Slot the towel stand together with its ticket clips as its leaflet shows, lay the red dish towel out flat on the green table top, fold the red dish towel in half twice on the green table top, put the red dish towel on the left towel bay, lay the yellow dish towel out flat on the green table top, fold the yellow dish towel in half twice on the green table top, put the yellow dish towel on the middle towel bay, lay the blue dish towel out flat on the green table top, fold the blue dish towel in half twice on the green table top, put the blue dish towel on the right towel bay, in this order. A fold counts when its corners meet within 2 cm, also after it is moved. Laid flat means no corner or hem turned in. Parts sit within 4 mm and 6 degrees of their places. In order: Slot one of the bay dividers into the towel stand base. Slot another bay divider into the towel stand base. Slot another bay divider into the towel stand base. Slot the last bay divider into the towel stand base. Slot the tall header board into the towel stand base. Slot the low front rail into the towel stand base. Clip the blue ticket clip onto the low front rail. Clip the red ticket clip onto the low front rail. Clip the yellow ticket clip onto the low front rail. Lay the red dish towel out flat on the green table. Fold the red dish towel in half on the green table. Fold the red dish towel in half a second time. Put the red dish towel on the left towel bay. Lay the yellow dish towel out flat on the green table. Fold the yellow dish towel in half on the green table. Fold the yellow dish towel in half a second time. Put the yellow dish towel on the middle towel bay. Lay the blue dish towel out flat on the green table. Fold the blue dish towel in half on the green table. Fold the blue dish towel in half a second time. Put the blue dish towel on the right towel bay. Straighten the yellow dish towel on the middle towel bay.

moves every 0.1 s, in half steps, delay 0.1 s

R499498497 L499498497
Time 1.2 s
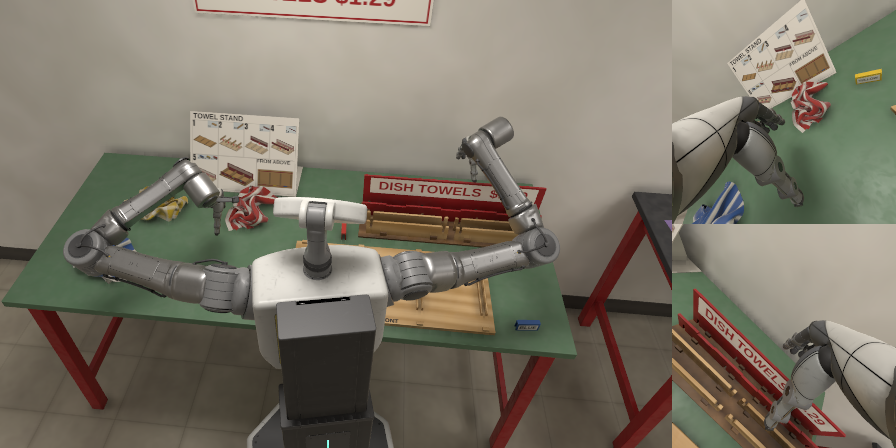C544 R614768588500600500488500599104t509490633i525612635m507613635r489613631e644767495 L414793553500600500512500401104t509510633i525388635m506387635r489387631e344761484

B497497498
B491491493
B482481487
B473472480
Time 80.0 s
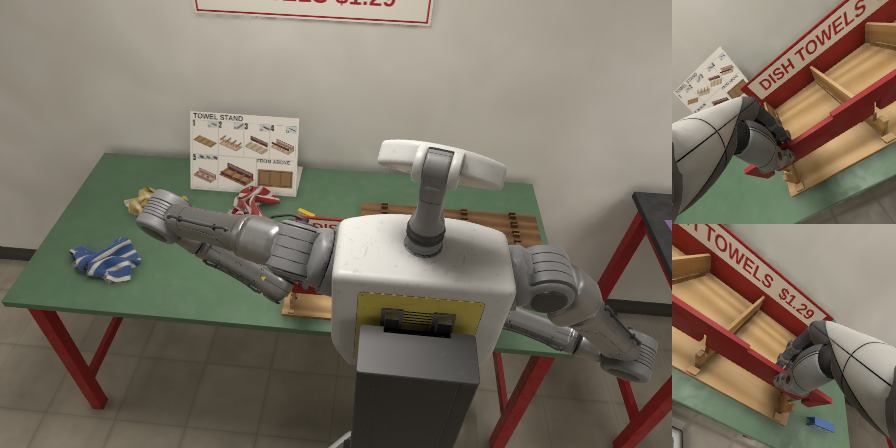C544 R603809486500600500511500599004t517540635i525559635m507560636r488559632e671761407 L484809499500600501489501401003t517460635i525441636m507440635r489441632e405715471

Rt497517494 L503502499t499483494
Rt497517494 Lt499483494
Rt497517494r501495497 Lt499483494
Rt497517494 Lt499483494
R503500499t497517494 L504498500t499483494
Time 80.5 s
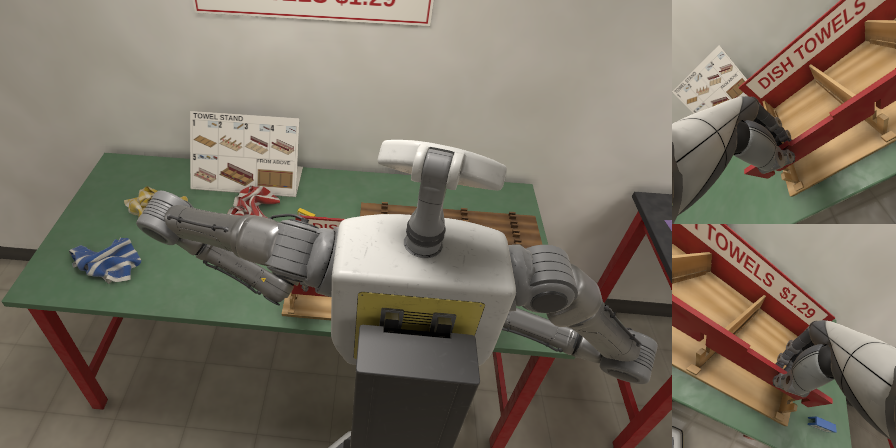C544 R603809486500600500511500599004t517540635i525559635m507560635r489559631e671761407 L484810499500600501490500401003t517460635i525441636m507440635r489441632e405716471

R504502500499502502500t497517494r500496498 L508500502t499483494
R507506500t497517494r500497498 L510502503499502502500t499483494
R504508500t497517494i499496499 L508504502t499483494
R500506500t497517494 L504504500500500500500t499483494
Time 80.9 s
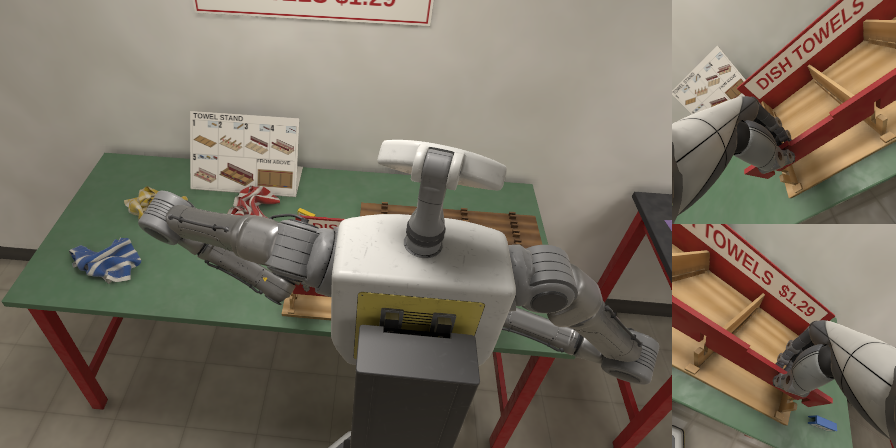C544 R604810486500600499512501599004t517540635i525560635m507560636r489560631e671761406 L485811500499600500489500401003t517460635i525441636m507440635r489441632e406717472

R498506499t497517494r500497499 L503506499t499483494
R499508497t497517494i499495498m499494497 L501506498t499483494
R499510497t497517494 L503508499t499483494
R500510500t497517494 L503508499t498483494
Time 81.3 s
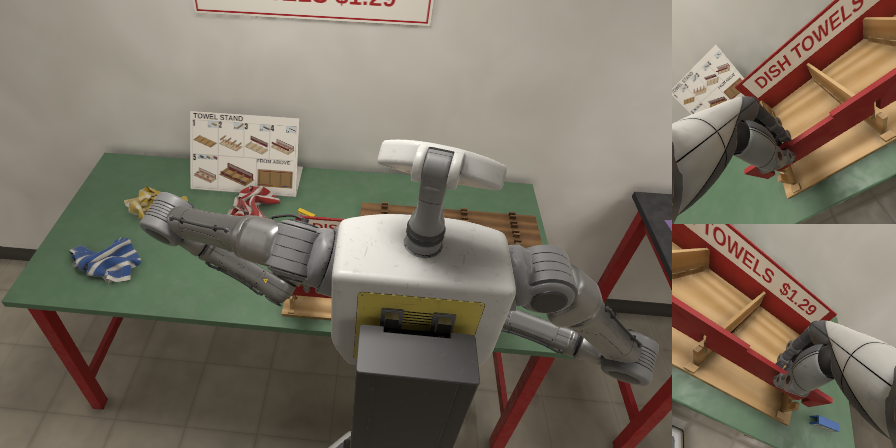C544 R604812486499600500512500599004t517540635i525560635m506560636r489560631e671761406 L485813500499600500489500401003t517460635i525441636m507440635r489441632e406718472

R500512500t497517494 L503510499t498483494
R498512499t497517494 L503510499t498483494
R499510497t497517494 L503510499t498483494
R498510499t497517494 L503508499t498483494
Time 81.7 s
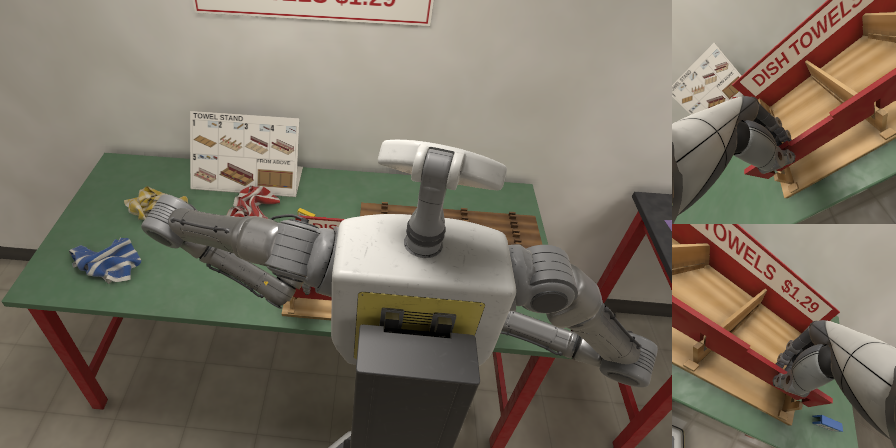C544 R604815486500600499512501599004t517540635i525560635m506560635r489560631e670762405 L485815500499600500489500401003t517460635i525441636m507440635r489441632e407720472

R500510500t497517494 L503508499t498483494
R500510500t497517494 L503510499t498483494
R498510499t497517494 L503510499t498483494
R498510499t497517494 L502510501t498483494
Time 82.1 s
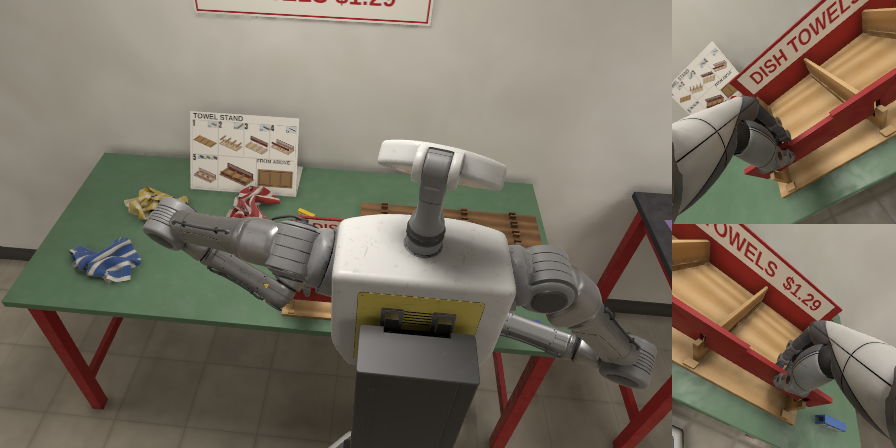C544 R604817486500600499512501599004t517540635i525560635m506560635r489560631e670762404 L485818500499600500489500401003t517460635i525441636m507440635r489441632e407722472

R500510500t497517494 L502508501t498483494i499508497e507502508
R500510500t497517494 L503508499t498483494
R498510499t496517494 L503508499t498483494
R498510499t496517494e501502505 L503510499t498483494
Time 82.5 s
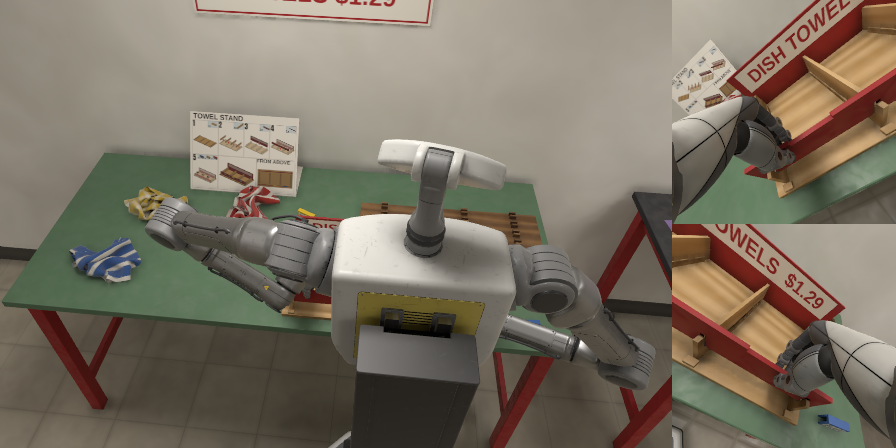C544 R604820486500600499512501599004t517540635i525559635m506560635r489560631e669763404 L485820500499600500489500401003t517460635i526441636m507440635r489441632e408723473

R499510497t496517494 L503510499t498483494
R500510500t496517494m500494497 L504508500t498483494
R500510500t496517494 L503508502t498483494
R500510500t496517494 L503510499t498483494
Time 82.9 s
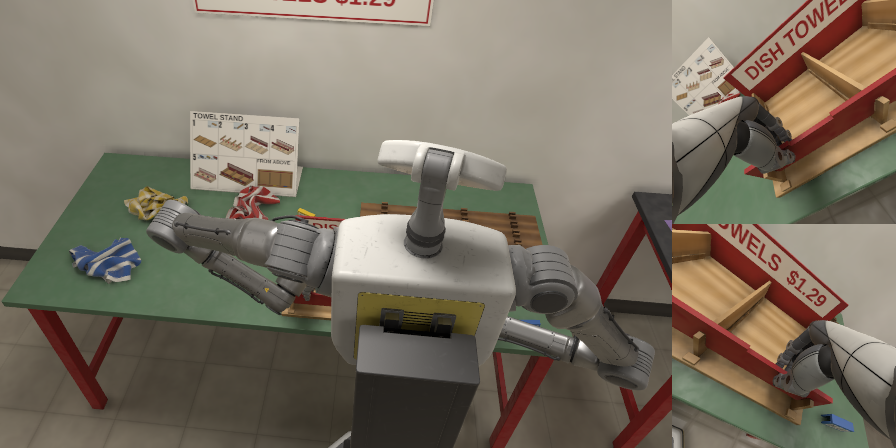C544 R604822486500600499512501599004t517540635i525560635m506560635r489560631e669763404 L485823500499600500489500401003t517460635i526441636m507440635r489441632e409725472

R500510500t496517494 L503510499t498483494
R498510499t496517494 L503508499t498483494
R498512499t496517494 L503508499t498483494
R498512499t496517494 L503510499t498483494
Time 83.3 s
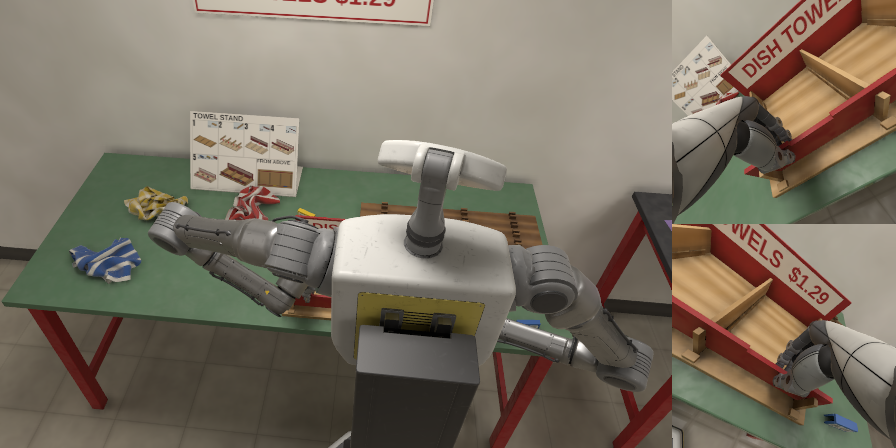C544 R604825486500600499512501599004t517540635i525560635m506560635r489560631e668764404 L485825500499600500489500401003t517460635i526441636m507440635r489441632e409726472

R498510499t496517494 L503510499t498483494
R500510500t496517494 L503510499t498483494
R500510500t496517494 L503508502t498483494
Rt496517494 L503504502t498483494
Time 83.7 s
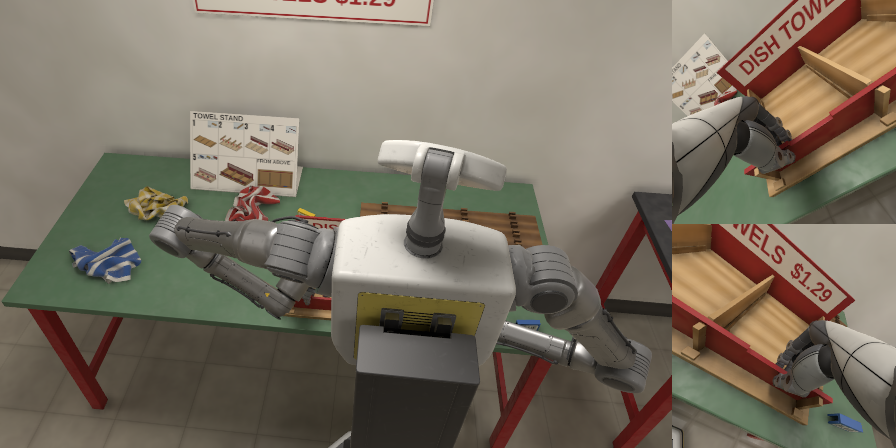C544 R604827486500600499512501599004t517540635i525560635m506560635r489560631e668765403 L485827500499600500489500401003t517460635i526441636m507440635r489441632e410728472

Rt496517494i499496499 Lt498483494i498508497
Rt496517494r499498499 Lt498483494
Rt496517494 Lt498483494
Rt496517493 Lt498483494
Rt496517493 Lt498483494
Rt497514496i499496499m500495498 Lt499486496i498506498m499503499
R498500499t499505499i500499500m500498500r500499500 L502500501t499495498i499502499m500501499r500501500
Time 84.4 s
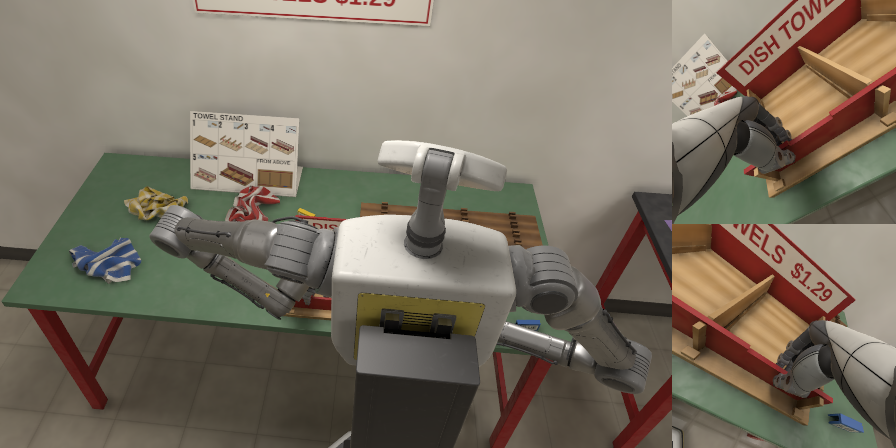C544 R604827486500600500512500599004t517540635i525560636m507560635r488560631e667765403 L485828500499600500489500401003t517461635i525441636m506441635r489441632e410728472

R498498499t500500501i500501500m500501500r500501500 L502498501t500501500i500499500m500499500r500499500
Rt500499500
R501496498i500501500r500501500 L503496499m500499500r500499500
R501486498t500500499i500501500m500501500r500502500 L501484498t500501500i500499500m500499500r500499500e500488507
R501472498t500498499i500503500m500503500r500503500 L500470500t500502500i500497500m500497500r500497500e498480508
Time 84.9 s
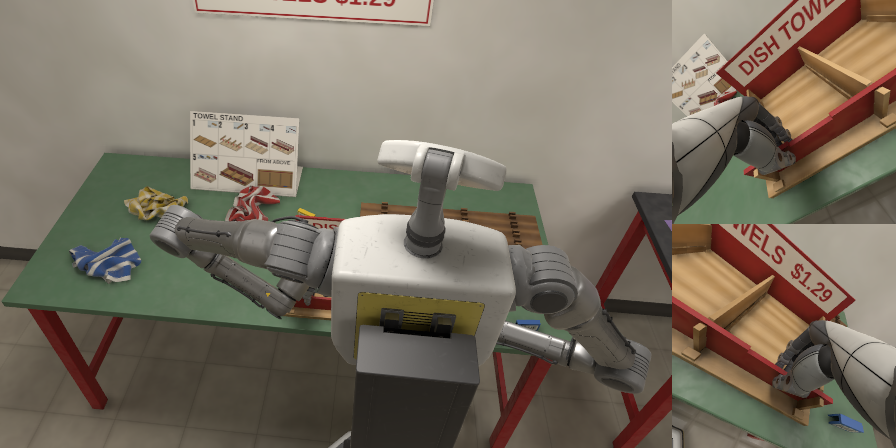C544 R604827486499600499512501599007t516538635i525561636m507561635r488561631e667765403 L486827500499600500489500401007t516462635i526440636m507439635r489440632e410728472

R501458498t499494499i500506500m500507500r500507500 L500460500t499506499i500492499m500494500r500493500e491474504
R501454498t499492500i500509500m500509500r500509500 L499454497t499508499i500490500m500491500r500491500e489470503
R501468498t498491500i500511500m500510500r500511500 L499466497t499509499i499489500m500489500r500491500
Rt499492500i500509500m500508500r501509500 Lt499507500i499491500m500491500r500490500
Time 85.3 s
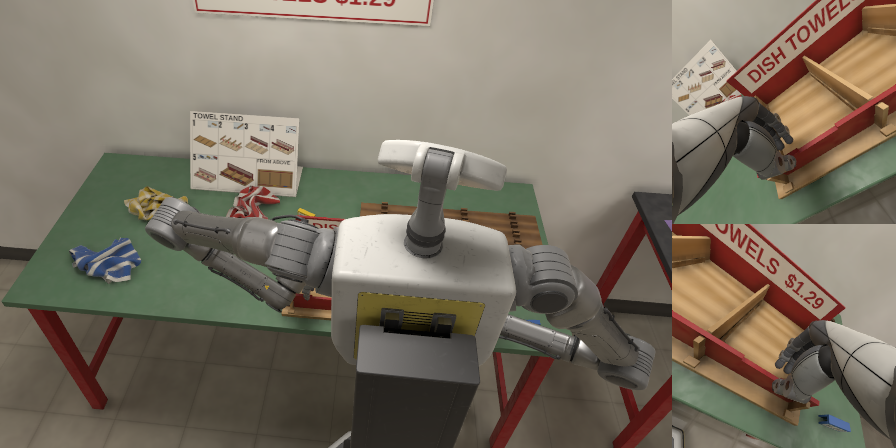C544 R604819486499600500512500599021t515532634i525568636m507569635r488569631e669763404 L486819500500600500489500401021t515469634i526431635m507432635r489432632e408723473

R501498498t499495500 Lm500494500
Rm500503500
hold
L501498498
R501500498 L503498499
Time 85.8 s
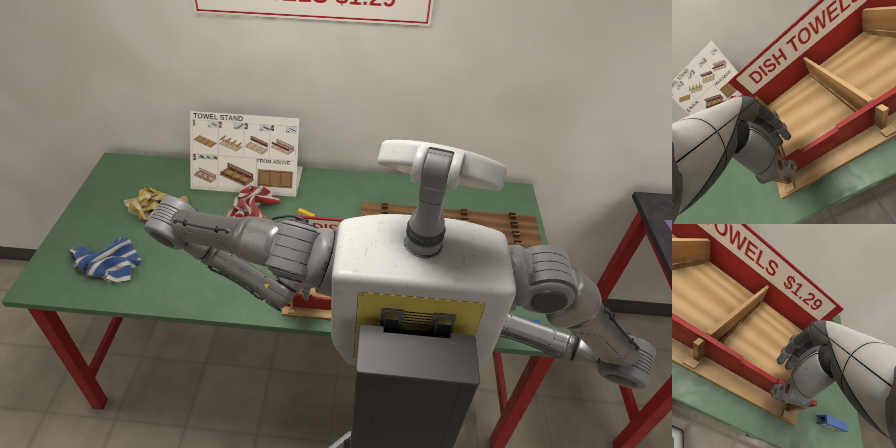C544 R604818486500600500512501599034t514525634i525575636m507576635r489577631e670763404 L486818500499600500489500401034t514474634i525424635m507424635r489424632e408722473

R503500499 L504498500
R503500499
hold
hold
R514496496500498500500 L502490501500504500500
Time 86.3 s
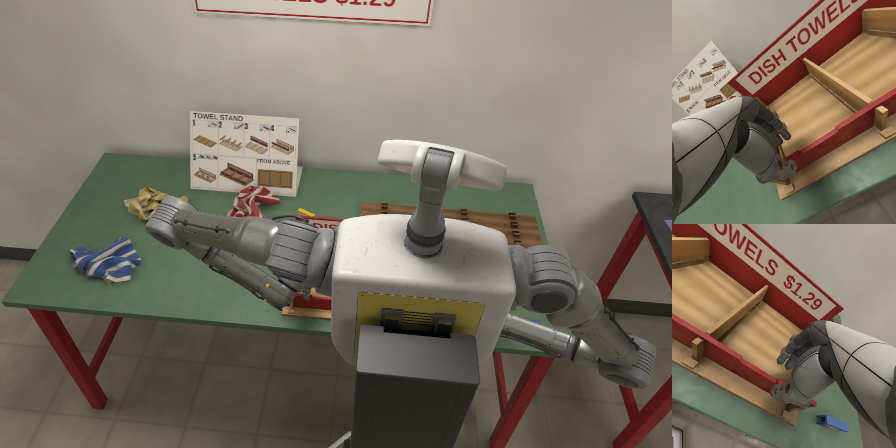C544 R605818487500600499512501599034t514525634i525575636m507576635r489577631e670763404 L486818500499600500489500401034t514474634i525424635m507424635r489424632e408722473

R530494496500496500500 L502480508500510500500
R554488494500494500500e545450489 L506466517500518500500
R576484493501492498500e561428482 L510452527500526500500
R590482492502490501500e564410477 L511440534501532498500
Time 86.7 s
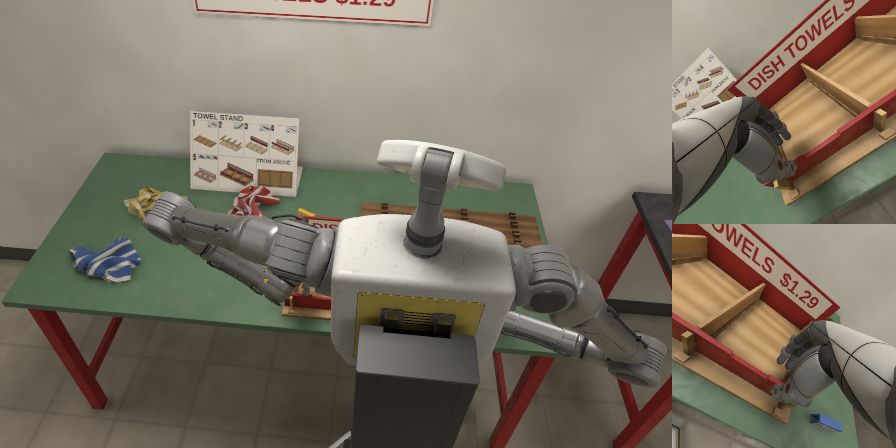C544 R611817486500600499509501600034t514525634i525575636m507576635r489577631e675757403 L487814502499600500482500402034t514474634i525424635m507424635r489424632e407718474

R594482489502490501500e561404475 L512436539499534497500
R587484490500492500500 L514436545499536497500
R572492491500494500500 L517440551498536499500
R554500494501496498500 L521444560497538498500
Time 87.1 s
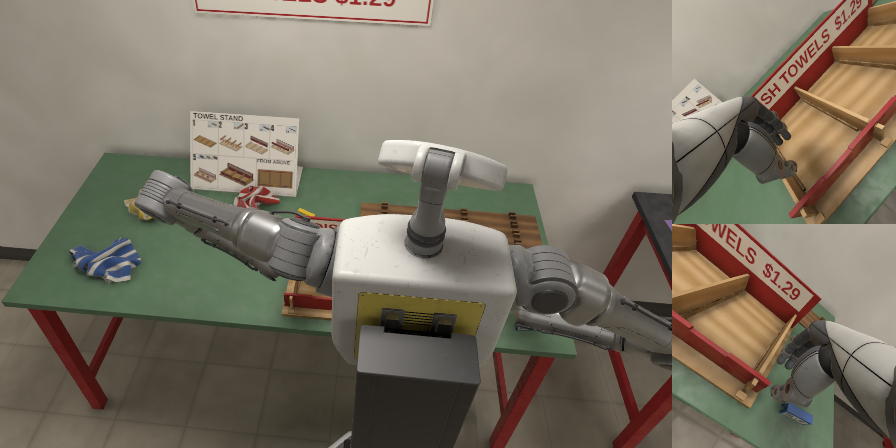C544 R630814485500600500502500600034t514525634i525575636m507576635r489577631e688738398 L489802511500600500458500409034t514474634i525424635m507424635r489424632e405703476

R542508494 L523446568498538496500e520432534
R535510495 L524448571498536496500e532430541
R533510494500500500500 L524448571498536496500
R533512494 L527448570498538496500
